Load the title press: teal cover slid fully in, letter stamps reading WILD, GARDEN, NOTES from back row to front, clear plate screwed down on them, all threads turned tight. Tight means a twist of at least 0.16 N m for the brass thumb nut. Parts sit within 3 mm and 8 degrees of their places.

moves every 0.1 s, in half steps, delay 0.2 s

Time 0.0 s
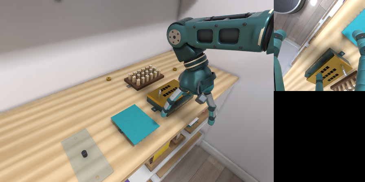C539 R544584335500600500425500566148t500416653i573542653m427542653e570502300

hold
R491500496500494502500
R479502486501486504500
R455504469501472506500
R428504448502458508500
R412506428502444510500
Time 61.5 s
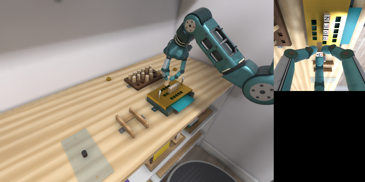C539 R538582379488599490519493402013t500486653i513507653m487508652e591555329

R500502500
hold
hold
hold
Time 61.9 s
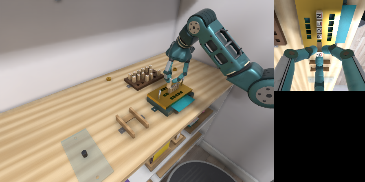C539 R539583376488599490519492402013t500486653i513507653m487508652e593555327

R500504498505500495500
R498512498507500493500
R498530498505500493500
R498544500
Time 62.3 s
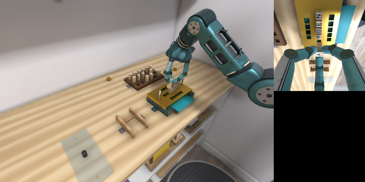C539 R539583376488599490519492402013t500486653i513507653m487508652e593555327

R500544500
R500536500
R502520500
R500508500
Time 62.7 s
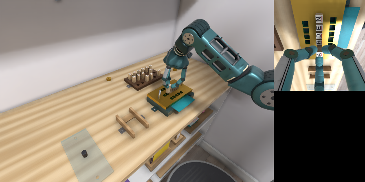C539 R539590376493599492518494402013t500486653i513507653m487508652e594555325

hold
R500500500
Rt500506497i494495496m505497498
R500504500t500502499i498498499m502499499
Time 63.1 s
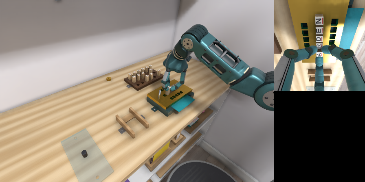C539 R539593376492599493519494402013t500486653i513507653m487508652e595555324

R500506500t500499500i501500500m499500500
R500508500t500498500i501501500m499501500
R500508500t500498500i502501500m498501500
Rt500498500i502501500m498501500
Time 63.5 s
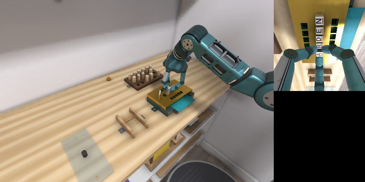C539 R539594376492599493519494402014t500485653i513508653m486508652e595556324

R500496500t500497500i502501500m498501500
R500478500m499500500
R498464502
R490468512
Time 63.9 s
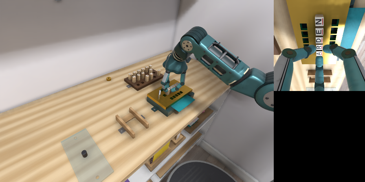C539 R539595376493599493518494402019t500483653i516509653m484509652e596556324

R479480525498500502500m499500500
R455496550
R438508574497500505500
R423514590495500505500
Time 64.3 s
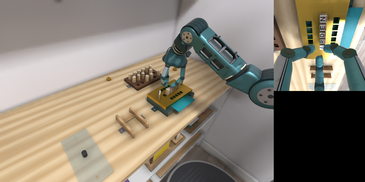C539 R536589379492599493519494402022t500480653i517510653m484509652e592555327

R418516597495500507500
R416516599497500507500
R418516597497500507500
R419514592497500507500
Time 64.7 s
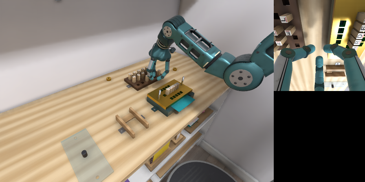C539 R524591393489599489519492402022t500480653i517510653m483510652e578550341

R426514587497502507500
R441512569499502506500
R459510549
R479518525501500504500
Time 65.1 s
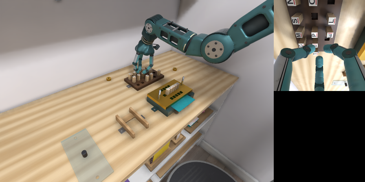C539 R505594415485598485519488403022t500480653i517510653m483510652e563536359

R493528507
R500532500
R500526500
hold
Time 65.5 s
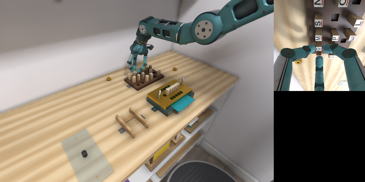C539 R500598422483597485520488403022t500480653i517510653m483510652e557527366

R500506500
R500502500
hold
Rt500503500i497499500m502499500
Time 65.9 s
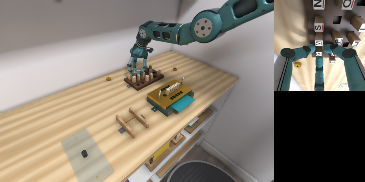C539 R500601422483597485519489403022t500480653i516509653m483510652e557526367

Rt500506500i495497500m504498500
hold
Rt500506500i495497500m504498500
R500500500t500503499i497498498m502499499
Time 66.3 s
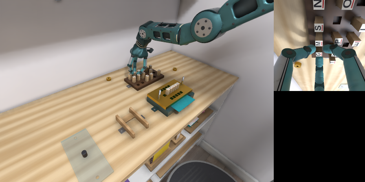C539 R500602422483597485519489403018t500483653i515508653m484509652e557526367

Rt500505497i493496496m507496497
R500498500t500507496i490494494m509495495
R500482500t500507496i491495495
R500460500
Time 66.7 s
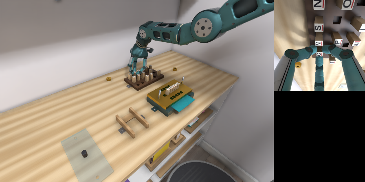C539 R500602422483597485519489403015t500485654i513508653m485508653e557526367

R505430493
R513412483
R532428457
R553456430
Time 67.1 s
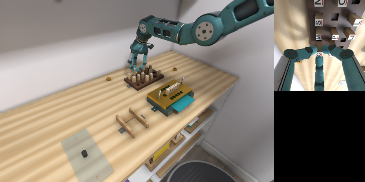C539 R500594421482597486519489402013t500486652i513507653m487508652e559529365

R570482406
R580494394
R585500386
R585502386
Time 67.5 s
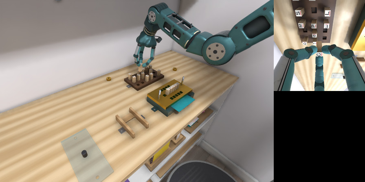C539 R509583409482597486519490402013t500486652i513507653m487508652e568541354

R582502391
R575502399
R559502422
R538502449
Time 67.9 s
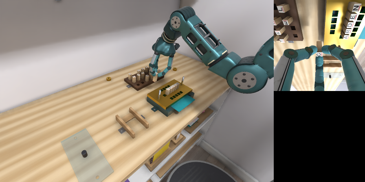C539 R526583386482597486519490402013t500486652i513507653m487508652e584552336

R517502476
R505502493
R500502500500500498500
hold
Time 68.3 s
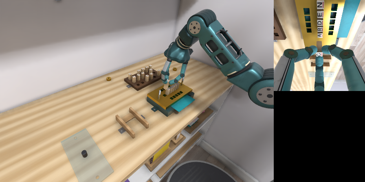C539 R535582374482597486519489402013t500486652i513507653m487508652e593555327

hold
R502506500
R504514499
R502530500
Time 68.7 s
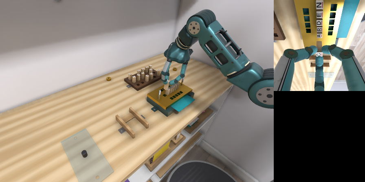C539 R535583374483598486519489402013t500486652i513507653m487508652e593555327

R500544500
R500544500
R502536498
R500520500
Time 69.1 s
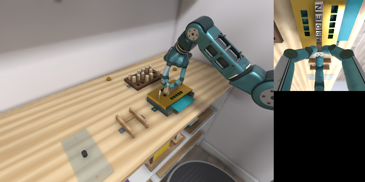C539 R536588374483598486519489403013t500486652i513507653m487508652e595555325

R500508500
hold
hold
hold
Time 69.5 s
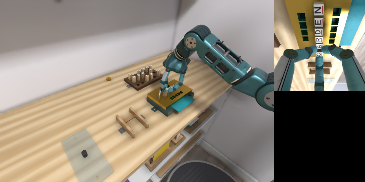C539 R536593374483598486519489402013t500486652i513507653m487508652e597556324

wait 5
R500502500t500504498i494496497m505497497
R500504500t500501499i498499499m502499499
R500506500t500499500i501500500m499500500
R500508500t500499500i501501500m499501500
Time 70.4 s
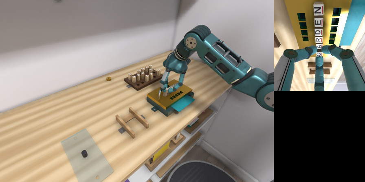C539 R536593374483598486519489402013t500485652i513507653m487508652e597556324

R500504500t500499500i502501500m498501500
R500496500t500498500i502501500m497502500
R500478500t500497499i502501499
R500464500m499501500
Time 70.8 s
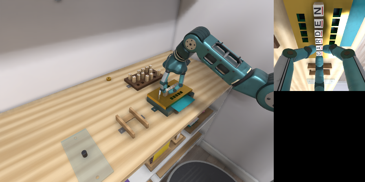C539 R536595374483598486519489402017t500483653i515508653m486508652e597556323

R500464500t500499500i502501500
R496474501i501501500
R485482505497508507500
R468484511495518517500
